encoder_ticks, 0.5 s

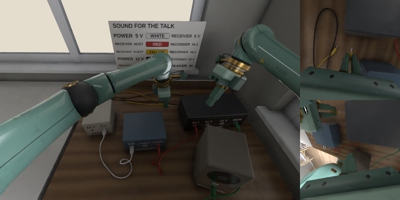R joints 88 23 -66 66 147 -131 61, 546 -114 967, -33 32 -89, 45 -77 -45, 0. L joints 81 8 -71 55 102 -102 -4, 616 42 850, 3 -16 -99, -98 -20 0, 9. Torso joints 274. Base. Head 13 45. Camera 173 18 1311, 69 15 -70, 22 -98 0
3049,2308,1293,2801,3726,559,2742,0,2970,2134,1244,2670,3209,893,2007,9,274,0,0,2048,2191,2557

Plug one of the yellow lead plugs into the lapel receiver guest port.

3049,2307,1293,2804,3725,561,2744,0,2998,2174,1105,3017,3212,869,2734,0,274,0,0,2048,2191,2557
